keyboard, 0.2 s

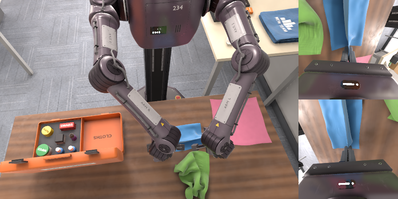R 17 904 287, -5 93 37, 11 37 -92, 2. L 245 912 334, -6 85 53, -10 -53 84, 2. Base. Camera 939, -1 86 51, 100 2 0

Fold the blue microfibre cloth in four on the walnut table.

R> r3 w4 x1 L> r1 s1 x1
